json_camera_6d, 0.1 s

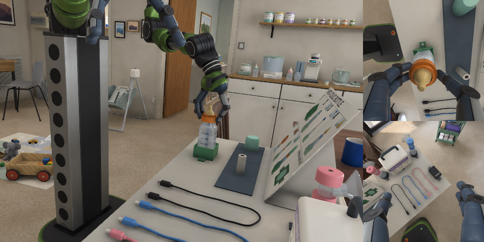R -65 -137 417, 21 97 -15, -83 9 -55, 126, tips 0 -75 146, 12 74 147, -12 74 147. L 96 -16 889, -10 95 30, 80 25 -54, 45, tips 0 32 145, 12 -30 146, -12 -31 146. Camera 369, 7 -96 -28
{"right": {"position": [-0.065, -0.137, 0.417], "rotation": [0.514, -0.241, -0.823, -0.833, 0.092, -0.546], "gripper": 0.126, "thumb": [0.000, -0.075, 0.146], "index": [0.012, 0.074, 0.147], "middle": [-0.012, 0.074, 0.147]}, "left": {"position": [0.096, -0.016, 0.889], "rotation": [0.592, -0.190, 0.783, 0.800, 0.254, -0.543], "gripper": 0.045, "thumb": [0.000, 0.032, 0.145], "index": [0.012, -0.030, 0.146], "middle": [-0.012, -0.031, 0.146]}}

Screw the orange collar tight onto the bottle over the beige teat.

{"right": {"position": [-0.065, -0.136, 0.416], "rotation": [0.514, -0.241, -0.823, -0.833, 0.091, -0.546], "gripper": 0.126, "thumb": [0.000, -0.075, 0.146], "index": [0.012, 0.074, 0.147], "middle": [-0.012, 0.074, 0.147]}, "left": {"position": [0.097, -0.015, 0.888], "rotation": [0.757, -0.131, 0.640, 0.648, 0.273, -0.711], "gripper": 0.030, "thumb": [0.000, 0.012, 0.140], "index": [0.012, -0.014, 0.142], "middle": [-0.012, -0.014, 0.143]}}
